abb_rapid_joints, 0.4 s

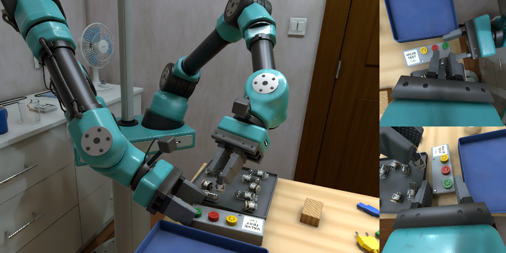R joints 1 48 89 96 29 -139, 745 -88 923, 64 65 -41, 72 -70 0, 49. L joints -8 49 88 -136 -31 -96, 753 -32 988, 26 -68 -69, -91 -40 5, 17. Camera 1161 -317 1253, -84 43 -34, 45 89 4
T_ROB_R: MoveAbsJ [1.0,47.9,89.2,95.6,29.0,-139.2], vmax, fine, tool0;
T_ROB_R: g_MoveTo 49.2;
T_ROB_L: MoveAbsJ [-7.8,49.2,88.2,-135.7,-31.0,-96.2], vmax, fine, tool0;
T_ROB_L: g_MoveTo 17.4;

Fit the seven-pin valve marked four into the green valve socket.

T_ROB_R: g_MoveTo 39.3;
T_ROB_L: MoveAbsJ [-8.4,50.6,84.4,-141.8,-35.6,-97.8], vmax, fine, tool0;
T_ROB_L: g_MoveTo 0.0;
